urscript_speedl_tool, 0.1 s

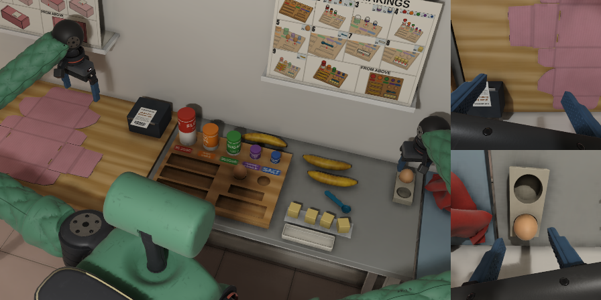R 591 1273 1119, 0 98 20, -100 -1 3, 63. L -446 1115 1298, 0 100 0, -85 0 52, 110. Camera 1359, 0 73 68, 100 -1 0

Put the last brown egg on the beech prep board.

speedl(in_tool([-0.002, -0.001, 0.017, 0.00, 0.00, 0.00]), a=5) # right
rq_move(110) # right
speedl(in_tool([-0.001, 0.002, 0.001, 0.00, 0.00, 0.00]), a=5) # left
rq_move(0) # left
